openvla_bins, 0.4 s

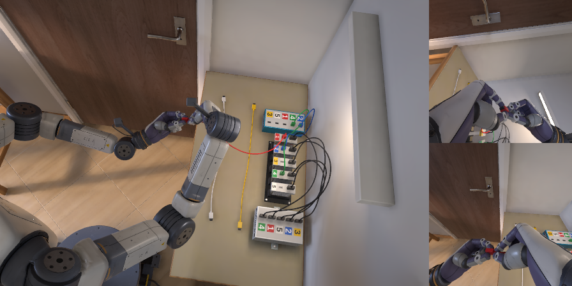R -71 -74 1052, -60 29 74, 31 -77 56, 0, tips 17 40 125, 19 51 126, 6 45 63, -10 41 57, -22 42 51. L -101 -74 1065, 88 -3 -47, -30 73 -62, 0, tips 17 -36 124, 16 -57 124, 7 -45 62, -10 -43 56, -22 -42 51. Base. Camera 2000, 4 -40 -91

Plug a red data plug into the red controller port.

128 128 128 128 128 128 0 128 131 127 128 125 126 128 128 128 128 129 128 128 128 128 128 128 128 128 128 128 12 128 129 128 128 127 128 128 128 128 128 128 128 128 128 128 128 128 128
